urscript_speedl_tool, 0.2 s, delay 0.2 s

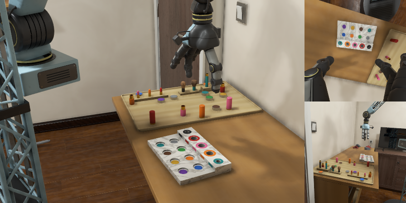R 140 410 1094, 0 100 0, -45 0 89, 124, tips 0 -76 176, 30 124 157, 0 71 178, -30 124 157. Camera 690, -2 41 91, 100 4 0

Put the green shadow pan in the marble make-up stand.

speedl(in_tool([-0.087, 0.159, 0.013, 0.02, -0.01, 0.73]), a=5)
rq_move(92)
set_thumb([0.000, 0.024, -0.002])
set_index([0.000, 0.000, 0.000])
set_middle([0.000, -0.034, 0.000])
set_ring([0.000, 0.000, 0.000])
